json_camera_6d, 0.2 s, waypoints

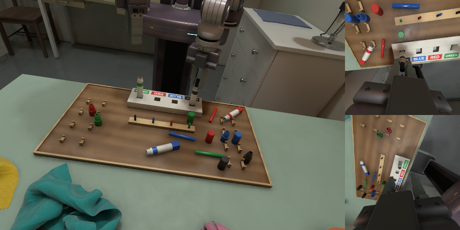R -115 -234 571, -12 74 66, -40 -64 65, 45. L 84 -108 650, -12 74 66, -92 -33 21, 21. Base. Camera 465, 12 -74 -66
{"right": {"position": [-0.115, -0.234, 0.571], "rotation": [-0.909, 0.187, -0.373, -0.401, -0.642, 0.654], "gripper": 0.045}, "left": {"position": [0.084, -0.108, 0.650], "rotation": [-0.375, 0.579, -0.724, -0.919, -0.335, 0.208], "gripper": 0.021}, "base": [0.000, 0.000, 0.000]}

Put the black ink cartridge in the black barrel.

{"right": {"position": [-0.115, -0.235, 0.571], "rotation": [-0.909, 0.186, -0.374, -0.401, -0.641, 0.655], "gripper": 0.045}, "left": {"position": [0.085, -0.117, 0.643], "rotation": [-0.374, 0.577, -0.726, -0.919, -0.334, 0.208], "gripper": 0.026}, "base": [0.000, 0.000, 0.000]}
